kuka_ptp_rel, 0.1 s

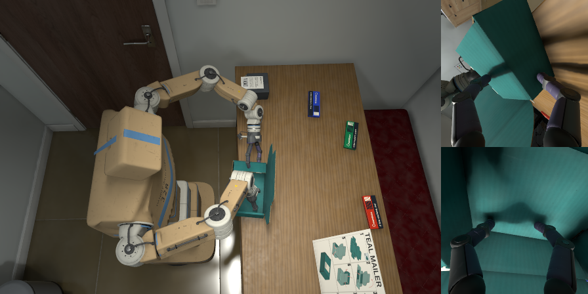R joints 92 -13 -116 60 -63 0 71, 463 -15 19, 23 2 -97, -9 100 0, 70, tips 0 -43 146, 0 43 146. L joints 73 38 -93 68 -36 44 9, 463 132 78, -1 -87 -49, 53 41 -75, 83, tips 0 49 146, 0 -51 147. Torso joints 464. Base. Camera 337 -390 1501, -2 39 -92, 100 -1 -3

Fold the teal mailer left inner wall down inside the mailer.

R: GRIP(91.6)
R: SET_index({index_x 0.0, index_y -1.3, index_z 0.7})
L: PTP_REL {A1 0.92, A2 0.24, A3 0.28, A4 4.12, A5 -1.47, A6 -6.74, A7 3.52}
L: GRIP(77.9)
L: SET_thumb({thumb_x 0.0, thumb_y 2.0, thumb_z 0.0})
L: SET_index({index_x 0.0, index_y 1.2, index_z -0.3})
